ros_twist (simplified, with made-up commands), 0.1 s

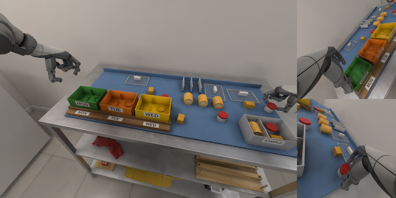R 586 -612 44, 8 7 -99, 83 55 11, 23, tips 15 23 122, 17 76 123, 7 48 70, -11 46 62. L 585 325 210, 0 0 -100, -82 58 0, 30, tips 14 -19 122, 17 -83 124, 7 -47 80, -11 -44 71. Base. Head 0 42. Camera 138 -1 496, 74 0 -67, 0 -100 0

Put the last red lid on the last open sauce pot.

right_twist: {linear: {x: 0.000, y: 0.000, z: 0.000}, angular: {x: -0.05, y: 0.08, z: 0.01}}
right_gripper: {position: 0.007}
right_thumb: {thumb_x: 0.000, thumb_y: 0.000, thumb_z: 0.000}
right_index: {index_x: 0.000, index_y: 0.000, index_z: 0.000}
right_middle: {middle_x: 0.000, middle_y: 0.000, middle_z: 0.000}
right_ring: {ring_x: 0.000, ring_y: 0.000, ring_z: 0.000}
left_twist: {linear: {x: 0.004, y: 0.003, z: -0.003}, angular: {x: 0.00, y: 0.00, z: 0.00}}
left_gripper: {position: 0.030}
left_thumb: {thumb_x: 0.000, thumb_y: 0.000, thumb_z: 0.000}
left_index: {index_x: 0.000, index_y: 0.000, index_z: 0.000}
left_middle: {middle_x: 0.000, middle_y: 0.000, middle_z: 0.000}
left_ring: {ring_x: 0.000, ring_y: 0.000, ring_z: 0.000}
cmd_vel: {linear: {x: 0.000, y: 0.000}, angular: {z: 0.00}}
head: {pan: 0.00, tilt: 0.00}
